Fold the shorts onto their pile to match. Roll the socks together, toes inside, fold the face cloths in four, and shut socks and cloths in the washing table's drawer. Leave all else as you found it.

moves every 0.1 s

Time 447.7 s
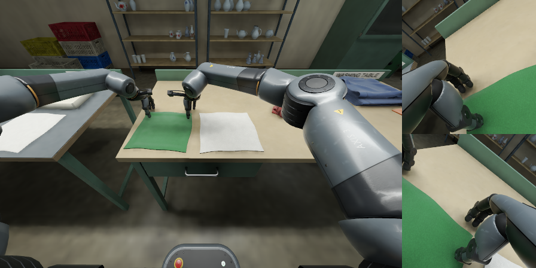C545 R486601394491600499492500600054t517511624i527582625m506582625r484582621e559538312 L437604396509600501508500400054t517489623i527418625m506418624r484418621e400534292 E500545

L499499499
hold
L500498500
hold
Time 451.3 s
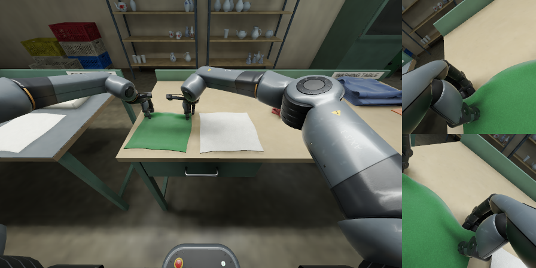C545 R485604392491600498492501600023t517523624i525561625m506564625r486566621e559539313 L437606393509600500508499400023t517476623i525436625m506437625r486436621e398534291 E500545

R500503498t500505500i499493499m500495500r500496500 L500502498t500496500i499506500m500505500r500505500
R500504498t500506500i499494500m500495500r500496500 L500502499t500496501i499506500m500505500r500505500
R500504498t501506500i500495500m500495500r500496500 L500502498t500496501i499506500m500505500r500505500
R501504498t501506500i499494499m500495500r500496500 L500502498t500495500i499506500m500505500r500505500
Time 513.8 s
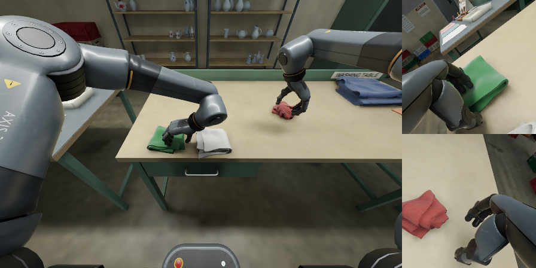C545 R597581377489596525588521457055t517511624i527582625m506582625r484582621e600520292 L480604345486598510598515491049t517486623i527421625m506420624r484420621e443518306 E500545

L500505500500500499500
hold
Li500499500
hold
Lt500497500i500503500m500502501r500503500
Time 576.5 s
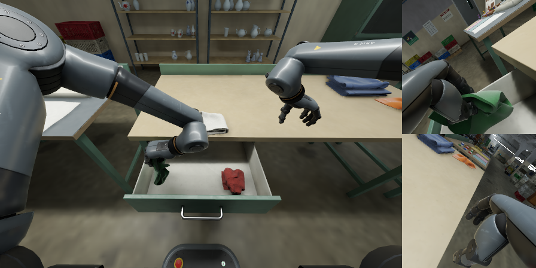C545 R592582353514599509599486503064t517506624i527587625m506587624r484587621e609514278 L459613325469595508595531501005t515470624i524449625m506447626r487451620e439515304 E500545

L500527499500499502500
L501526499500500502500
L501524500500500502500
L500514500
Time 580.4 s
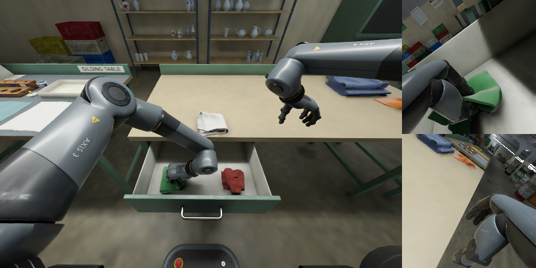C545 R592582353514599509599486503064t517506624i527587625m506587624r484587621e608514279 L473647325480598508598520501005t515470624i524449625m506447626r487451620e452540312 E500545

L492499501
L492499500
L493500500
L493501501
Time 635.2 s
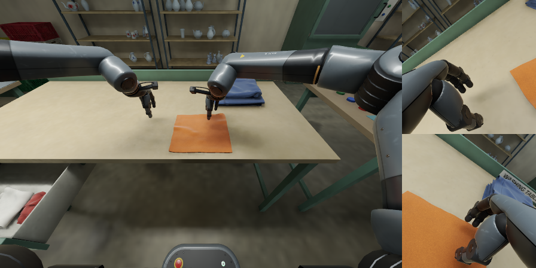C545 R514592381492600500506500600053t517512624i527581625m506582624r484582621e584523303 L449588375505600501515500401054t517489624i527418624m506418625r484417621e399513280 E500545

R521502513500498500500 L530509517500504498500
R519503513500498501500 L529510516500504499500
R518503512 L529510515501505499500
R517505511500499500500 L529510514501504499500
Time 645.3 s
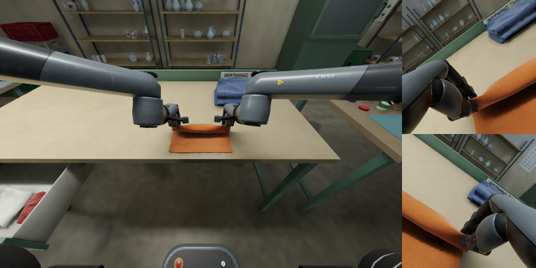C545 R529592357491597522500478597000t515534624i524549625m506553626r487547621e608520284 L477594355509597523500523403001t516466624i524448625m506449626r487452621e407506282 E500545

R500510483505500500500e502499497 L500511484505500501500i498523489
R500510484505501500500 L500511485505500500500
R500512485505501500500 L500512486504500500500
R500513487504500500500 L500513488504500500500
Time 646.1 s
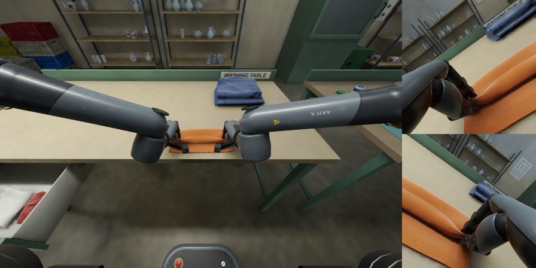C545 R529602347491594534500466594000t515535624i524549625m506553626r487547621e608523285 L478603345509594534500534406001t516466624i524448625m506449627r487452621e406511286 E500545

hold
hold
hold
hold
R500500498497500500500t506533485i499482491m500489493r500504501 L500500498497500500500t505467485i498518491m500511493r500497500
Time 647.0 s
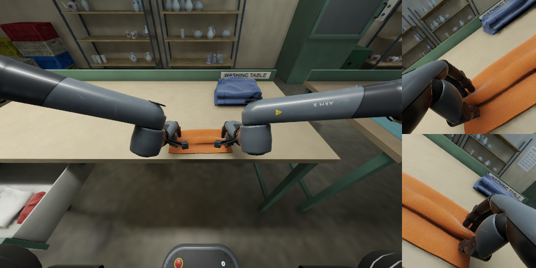C545 R529602345491597522500478598037t516519624i526573626m506573625r485579623e609522284 L477604343509597522500522403039t517481624i526424626m506425626r485423623e407508284 E500545

R500499496493500500500t501485500i501514498m500513499 L500499495492500500500t500515500i501488498m500488499r499492498
R500499494493500500500t500496500m500507500 L500499494493500500500t500504500i500498499m500495499r500497499
R500499492493500500500i500502500 L500499493493500500500r500498499
R500499491493500500500 L500499492493500500500
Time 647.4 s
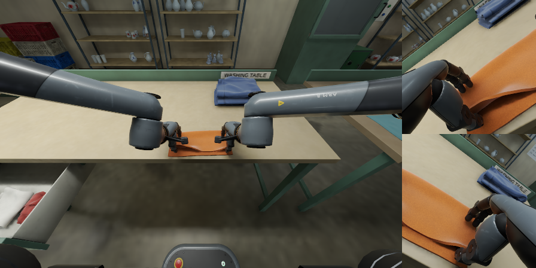C545 R529602342491599513500487599055t517511623i527582624m506582624r484582621e609521283 L477603340508599513500513401055t517489624i527418625m506418625r484418621e406507282 E500545

R500498492493500500500 L500499491493500500500
R500499492494500500500 L500499491494500500500
R500499491494500500500 L500499491494500500500
R500498491494500500500 L500499491494500500500
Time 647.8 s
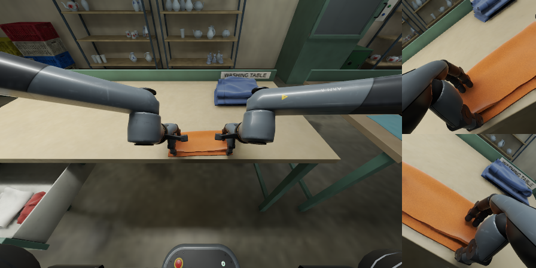C545 R529601337491600502500498600055t517511624i527582625m506582624r484582621e610520282 L477603335508600502500502400054t517489624i527418625m506418625r484418621e405506280 E500545

R500498492495500500500 L500498492495500500500
R500498491496499500500 L500498492496500500500
R500498491496500500500 L500498491496500500500
R500498491496500500500 L500498490496500500500
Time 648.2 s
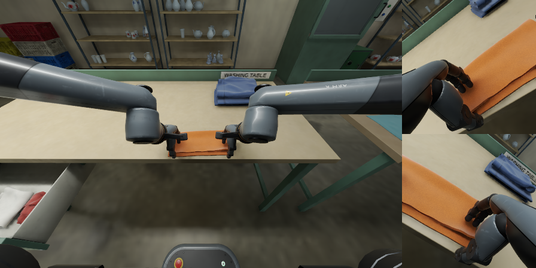C545 R529601333491600495500505600055t517511624i527582625m506582624r484582621e610520280 L477602331508600496501496400054t517489624i527418625m506418625r484418621e404506279 E500545

R500498492496500500500 L500499491496500500500
R500499495 L500499495
hold
hold
hold
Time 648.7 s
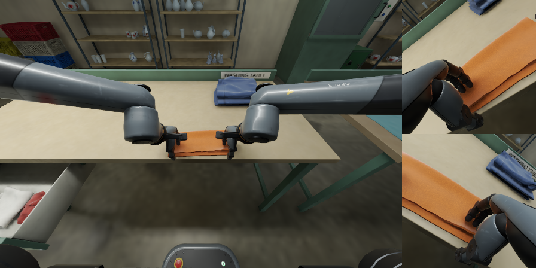C545 R529600331491599493500507600055t517511624i527582625m506582624r484582621e611520280 L477602329508599493500493400054t517489624i527418625m506418625r484418621e403506278 E500545

R500489501500505500500e497492498 L497490499501499500500e497496492
R501479502501509499500 L494479498502498500500e492495483
R500477502502511498500 L491476497502498500500e488498480
R500482503501513498500 L488479498502497500500e486501481
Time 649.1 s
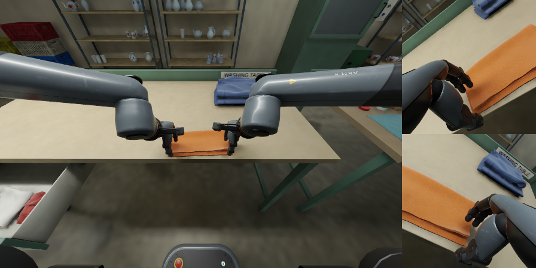C545 R529593332492600495511506599055t517511624i527582625m506582624r484582621e609516279 L475594329509600496503495400054t517489624i527418625m506418625r484418621e400505272 E500545

R501488505500513499500 L484483500501496501500
R501494507500513499500 L479486502501495501500
R501496507499514499500 L472487503501494501500e479516478
R500496507499515499500 L466487504500494502500e477521476
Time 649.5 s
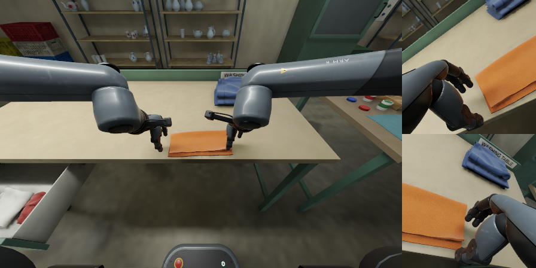C545 R529590334492600496529506595055t517511624i527582625m506582624r484582621e605513282 L468588329508600498509497400054t517489624i527418625m506418625r484418621e391509262 E500545

R500496507500515499500 L459489505500494502500
R500497508500516499500 L455490506501493502500
R501497509499516499500 L453491507501493502500
R501498509499516499500 L450492507500493502500
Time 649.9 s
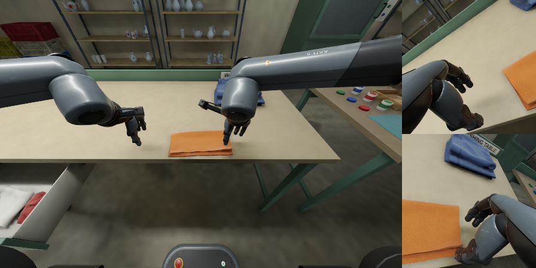C545 R530588338492600497554507584055t517511624i527582625m506582624r484582621e599512288 L447583332506600500520499402054t517489624i527418625m506418625r484418621e383520249 E500545

R500499508499516499500 L450493506500493502500
R500500507499516499500 L451493506500493502500
R500500507500515499500 L453494505500493502500
R500501506500515499500 L454495505500493501500
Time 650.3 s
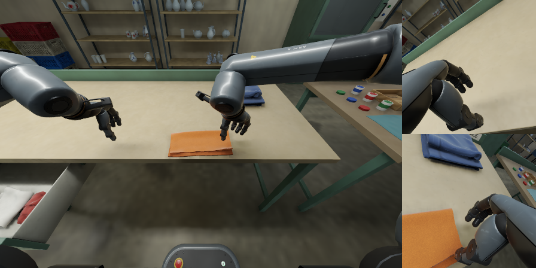C545 R530588341493600498573507568055t517511624i527582625m506582624r484582621e593512292 L425580335503600501530500405054t517489624i527418625m506418625r484418621e379530238 E500545

R500502506501516499500 L455496504500493501500
R500503505501515499500 L456496504500493501500
R500505505500515499500 L457496504500493501500
R500506505500514499500e486501508 L458497503499494501500e499508493
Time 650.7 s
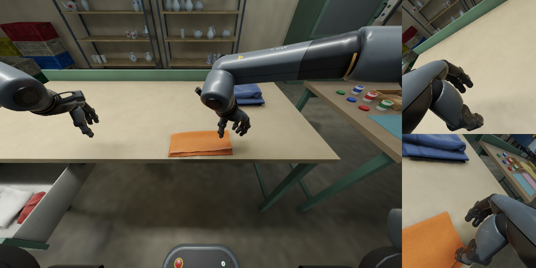C545 R530589344494600500587506549055t517511624i527582625m506582624r484582621e587513297 L406578337503600501540500408054t517489624i527418625m506418625r484418621e378534232 E500545

R500507505501514499500 L458497504499494502500e499507494
R500506504501514499500 L458497504500494501500e500504496
R500508503500514499500 L460498503500494501500e500502497
R500509504500513499500 L461498502500494501500e500502497
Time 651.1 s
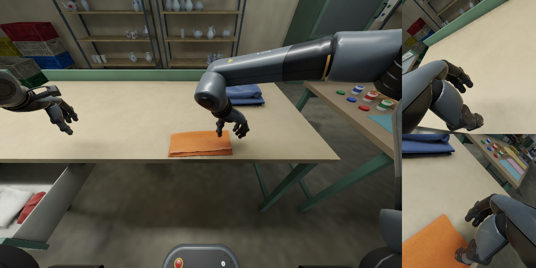C545 R530592346495600501595504529055t517511624i527582625m506582624r484582621e581515300 L387577338501600500548500412054t517489624i527418625m506418625r484418621e378537230 E500545

R499508504501512500500 L463498502500494501500
R499508503501512500500 L464499502500494501500
R499509502500511499500 L466499502500495501500
R499508502500510499500 L470499502500495501500
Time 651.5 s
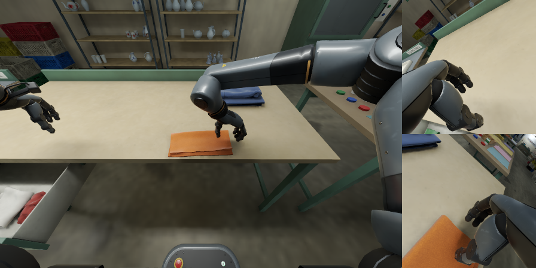C545 R529596347496600503599503511055t517511624i527582625m506582624r484582621e577518303 L371576339501600500555500417054t517489624i527418625m506418625r484418621e378536230 E500545

R500504501 L482499501
R501502500500502500500
hold
R500500500
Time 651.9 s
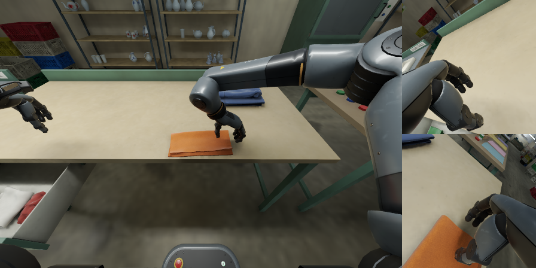C545 R529598348497600503600503506055t517511624i527582625m506582624r484582621e576519304 L366576340500600500558500418054t517489624i527418625m506418625r484418621e378535230 E500545

hold
hold
R500504499 L500500500
R501509499
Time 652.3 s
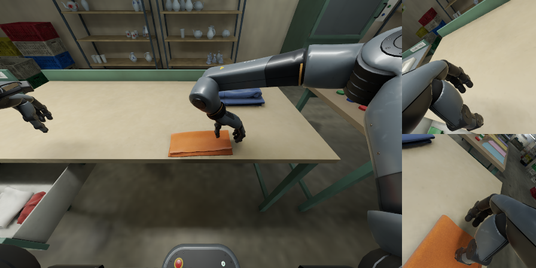C545 R529598348497600503600503506055t517511624i527582625m506582624r484582621e576519304 L366576340500600500558500418054t517489624i527418625m506418625r484418621e378535230 E500545

R501512500
R501512500
R500511500
R500510500
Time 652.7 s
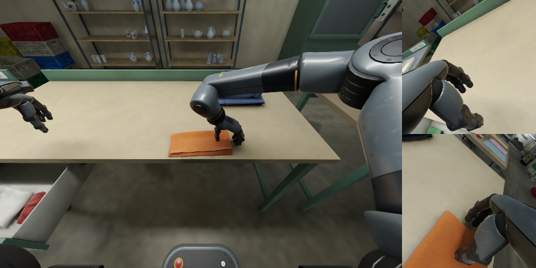C545 R529603348497600503600503506055t517511624i527582625m506582624r484582621e575522305 L366576340500600500558500418054t517489624i527418625m506418625r484418621e378535230 E500545

R500506500
hold
hold
R499503500500500500500t501503500i500497500m500497500r500497500
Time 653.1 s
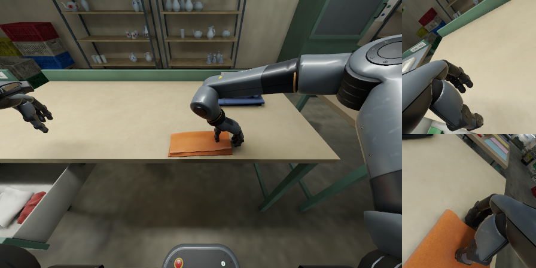C545 R529604348496600503600504506054t516511623i527582625m506582624r484582621e575522306 L366576340500600500558500418054t517489624i527418625m506418625r484418621e378535230 E500545

Rt500505500i500495500m500495500r500495500
R498502500500500501500t501505500m500495500
R498502500i500495500m500495500r500495500
R498502500t500504500i500495500m500495500r500495500
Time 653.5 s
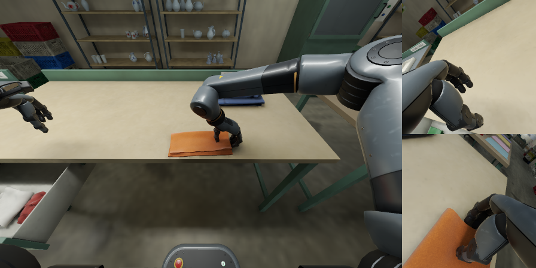C545 R528604348494600503600505506044t516515623i526576625m506576625r485576621e576522306 L366576340500600500558500418054t517489624i527418625m506418625r484418621e378535230 E500545

R498502500499500500500t500504500i500495500m500495500r500495500
R498502500499500501500t500504500i500495500m500495500r501494500
R498502500t500504500i500495500m500495500r501494500
R498502500t500504500i500495500m500495500r501494500
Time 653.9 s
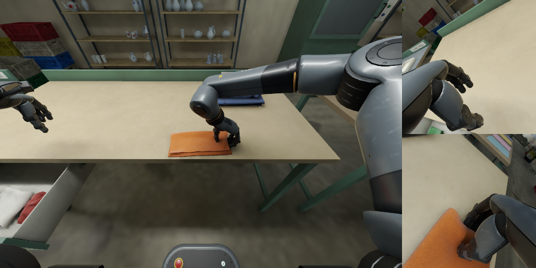C545 R527604348493600503600507506034t516520623i526570625m506570625r485569621e576523306 L366576340500600500558500418054t517489624i527418625m506418625r484418621e378535230 E500545

R497502499500500501500t500504500i500495500m500495500r501494500
R497502499t500504500i500495500m500495500r501494500
R498502500t500504500i500495500m500495500r501494500
R498502500500500501500i500495500m500495500r501494500
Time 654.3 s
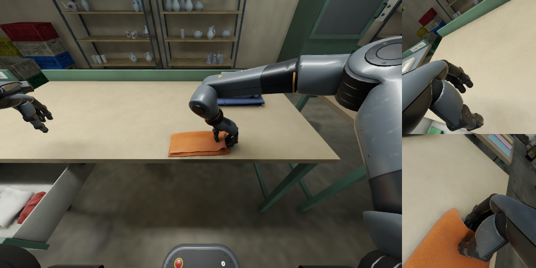C545 R526605348492600503599508506023t516524623i525564625m506564625r486562621e575523306 L366576340500600500558500418054t517489624i527418625m506418625r484418621e378535230 E500545

R497502500t500504500i500495500m500495500r501494500
Rt500503501i500495500m500495500r501494499
R498502500500500501500t500503501i500495500m500495500r501494499
R497502500t500504501i499494500m500495500r501494500
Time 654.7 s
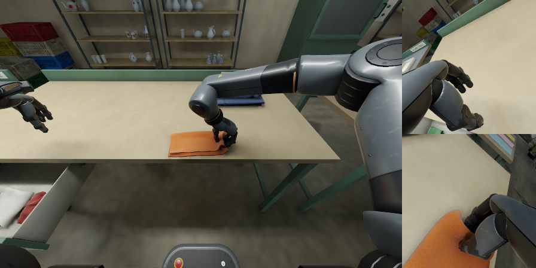C545 R525604348490599503599510506014t516528624i525559625m506558625r487555621e576523306 L366576340500600500558500418054t517489624i527418625m506418625r484418621e378535230 E500545

R497502499t500506500i499494500m500494500
R498502499499500500500t500507500i499493500m500494500r500495500
Rt500503499i499492499m500493499r500495499
Ri499491498m500492499
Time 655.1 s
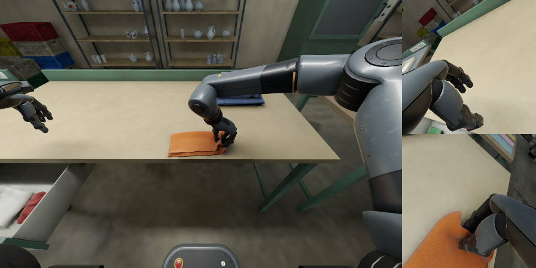C545 R524604348489599503599511506010t516527625i524554626m506554626r487550621e575523306 L366576340500600500558500418054t517489624i527418625m506418625r484418621e378535230 E500545

R500503500t501512497i499491497m500495497
Rt503528492i499486495m500493496
Rt505540484i498480490m500490493
Rt506542482i498478489m500489494
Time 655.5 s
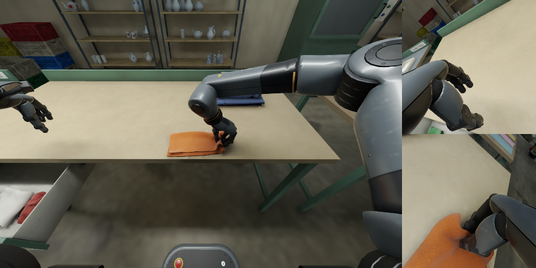C545 R524604348489599503599511506005t516531624i524551625m506553625r487549621e575523306 L366576340500600500558500418054t517489624i527418625m506418625r484418621e378535230 E500545

Rt506540482i498478489
Rm500488493
Rt506539482i498477489m500487493
R499499500500500499500t506539482
R497493500500500497500
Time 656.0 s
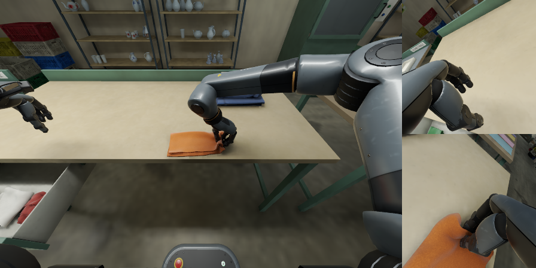C545 R524604347490599503599510506005t516532624i524552625m506554626r487550621e575523306 L366576340500600500558500418054t517489624i527418625m506418625r484418621e378535230 E500545

R493487500500500497500t506540482m500486493
R491484499501500497500
R490483499
R488482499500499498500t506540481i498476488
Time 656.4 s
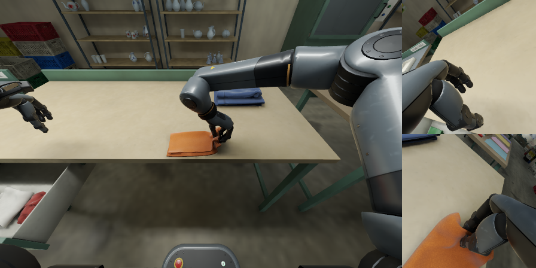C545 R521598347494600503600506506004t516532624i524552625m506554626r487550621e571521306 L366576340500600500558500418054t517489624i527418625m506418625r484418621e378535230 E500545

R486483499500499498500m500485492
R484486499500500498500
R483488499500500498500
R482491499500500497500e478493499
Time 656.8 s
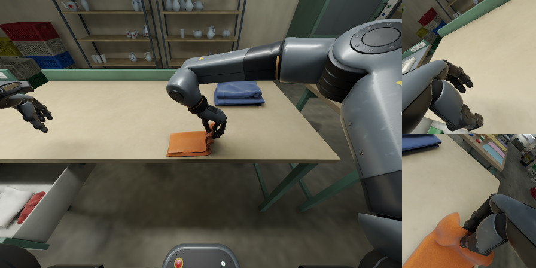C545 R513591347497600503600503507004t516532624i524552625m506554626r487550621e565518306 L366576340500600500558500418054t517489624i527418625m506418625r484418621e378535230 E500545

R482493499500500497500e474490497
R481494499501499497500e473490496
R482496499501499497500e473491496
R483497499500500497500e474494496
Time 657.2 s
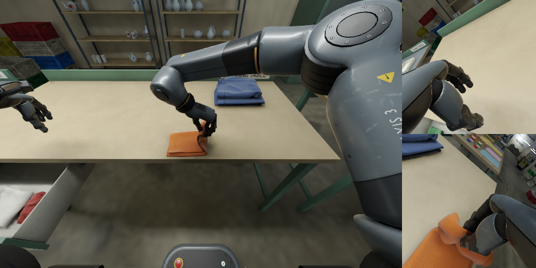C545 R505588346502600503600498507004t516532624i524552625m506554626r487550621e553514305 L366576340500600500558500418054t517489624i527418625m506418625r484418621e378536230 E500545

R487499499500500498500
R494500499
hold
hold
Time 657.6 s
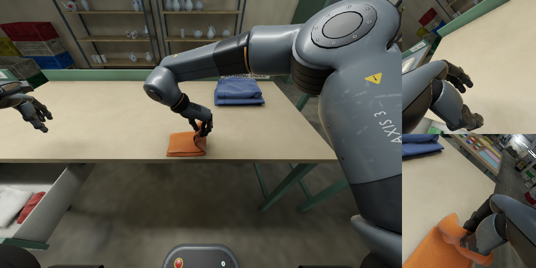C545 R503588346503600504600497507004t516532624i524552625m506554626r487550621e548514304 L366576340500600500558500418054t517489624i527418625m506418625r484418621e378535230 E500545

hold
hold
hold
R500500500
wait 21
R494502500500500499500
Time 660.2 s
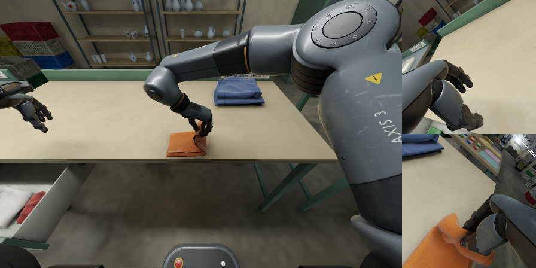C545 R503588346503600504600497507004t516532624i524552625m506554626r487550621e549514304 L366576340500600500558500418054t517489624i527418625m506418625r484418621e378535230 E500545

R488504499500500498500
R485506499500499497500
R484508499
R484509499501499498500
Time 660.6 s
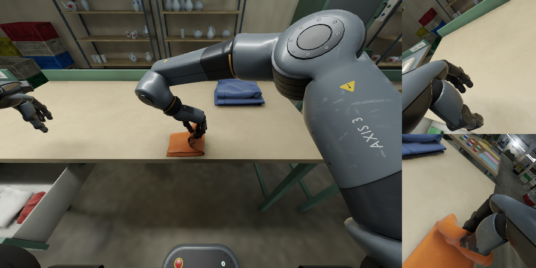C545 R497591346506600503599494508004t516533624i524552625m506554626r487550621e542517304 L366576340500600500558500418054t517489624i527418625m506418625r484418621e378535230 E500545

R485509499501499497500e478506497
R485510500e476503494
R485510500500500498500
R486511500500500497500
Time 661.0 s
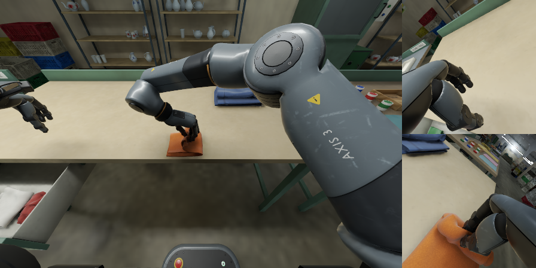C545 R491595346509599504599490509004t516533624i524552625m506554626r487550621e532520303 L366576340500600500558500418054t517489624i527418625m506418625r484418621e378535230 E500545

R488512500501499497500
R489511500
R490509499501500499500
R494506499500500499500
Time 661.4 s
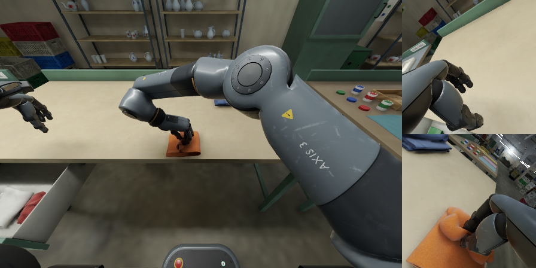C545 R485600346513599505599486509004t516532624i524552625m506554626r487550621e525526302 L366576340500600500558500418054t517489624i527418625m506418625r484418621e378535230 E500545

hold
hold
hold
hold
R498501500500500501500
